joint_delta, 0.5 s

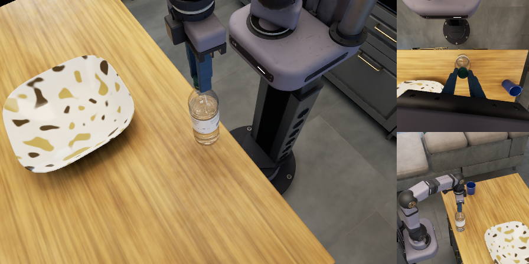R joints -21 -6 111 0 75 29, 348 109 250, 1 0 -100, 15 99 0, 31. Torso joints 872. Camera 524 436 706, -20 -44 -88, -84 54 -8

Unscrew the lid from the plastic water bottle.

R495510501494499025490
